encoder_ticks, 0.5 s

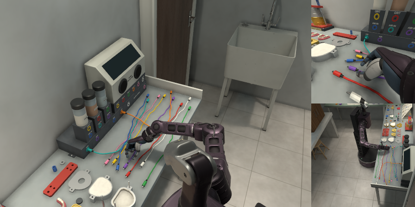R joints 60 64 -75 82 122 -40 -9, 524 -239 44, -16 58 -80, 96 26 0, 9, tips 12 24 104, 13 55 105, 5 37 63, -8 34 55, -18 33 50. Torso joints 663. Base. Camera -97 304 1012, 51 -60 -62, -76 -65 0
2729,2773,1191,2986,3437,1589,1944,9,12,24,104,13,55,105,5,37,63,-8,34,55,-18,33,50,663,0,0,2048

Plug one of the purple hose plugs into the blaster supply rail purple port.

2720,2755,1179,3000,3411,1623,1969,9,13,24,104,13,55,105,5,37,63,-8,34,55,-17,33,49,663,0,0,2048
